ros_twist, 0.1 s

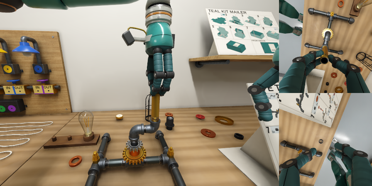R 416 -190 223, 0 0 -100, -75 -67 0, 47, tips 0 -32 145, 12 31 147, -12 31 146. L 470 49 254, -3 0 -100, 88 48 -3, 10, tips 0 14 145, 12 -13 146, -12 -14 146. Base. Head 14 15. Camera 199 23 314, 94 24 -25, 25 -97 0

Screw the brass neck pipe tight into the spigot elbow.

right_twist: {linear: {x: 0.000, y: 0.000, z: 0.000}, angular: {x: 0.00, y: 0.00, z: 0.00}}
right_gripper: {position: 0.046}
right_thumb: {thumb_x: 0.000, thumb_y: 0.000, thumb_z: 0.000}
right_index: {index_x: 0.000, index_y: 0.000, index_z: 0.000}
right_middle: {middle_x: 0.000, middle_y: 0.000, middle_z: 0.000}
left_twist: {linear: {x: 0.002, y: -0.007, z: -0.005}, angular: {x: 0.01, y: -0.04, z: -1.85}}
left_gripper: {position: 0.000}
left_thumb: {thumb_x: 0.000, thumb_y: 0.000, thumb_z: 0.000}
left_index: {index_x: 0.000, index_y: 0.000, index_z: 0.000}
left_middle: {middle_x: 0.000, middle_y: 0.000, middle_z: 0.000}
cmd_vel: {linear: {x: 0.000, y: 0.000}, angular: {z: 0.00}}
head: {pan: 0.00, tilt: 0.00}
